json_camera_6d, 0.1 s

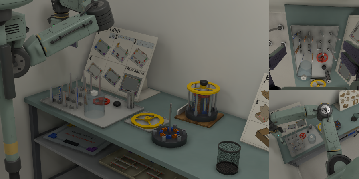R -326 -183 2045, -2 93 37, 64 -28 72, 120. Camera 827, 2 -93 -37
{"arm": {"position": [-0.326, -0.183, 2.045], "rotation": [-0.767, -0.250, 0.590, 0.641, -0.277, 0.716], "gripper": 0.120}}

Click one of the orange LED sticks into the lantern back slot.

{"arm": {"position": [-0.327, -0.173, 2.043], "rotation": [-0.767, -0.250, 0.591, 0.641, -0.276, 0.716], "gripper": 0.080}}
